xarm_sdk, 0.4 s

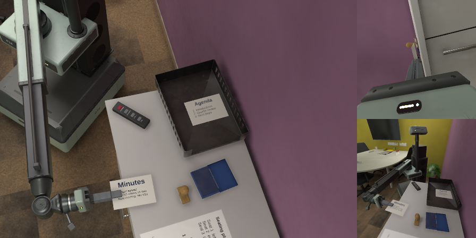R 504 789 20, -69 72 -1, 0 -1 -100, 0. Camera 885 1169 1579, -42 -20 -88, -53 85 6
arm.set_servo_cartesian([504.1, 789.3, 19.8, -90.4, 0.1, 43.8])
arm.set_gripper_position(0)

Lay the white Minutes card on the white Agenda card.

arm.set_servo_cartesian([504.2, 789.4, 69.8, -90.4, 0.1, 43.8])
